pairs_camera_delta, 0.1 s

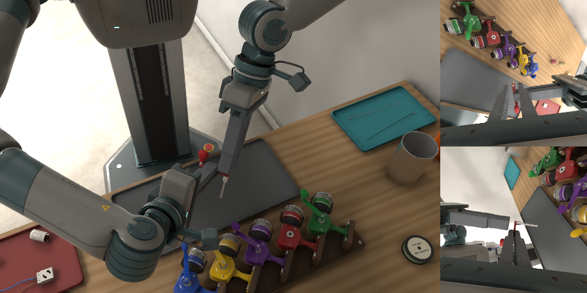R -18 47 767, 38 -35 86, -22 87 45, 3. L 16 31 756, -22 86 45, -37 36 -86, 22. Camera 825, 0 -61 -80

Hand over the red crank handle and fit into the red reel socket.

R: position x=+0 y=+0 z=+0 grip=-3 | L: position x=-4 y=+19 z=+10 rotation rx=+0.1 ry=-0.3 rz=-0.2
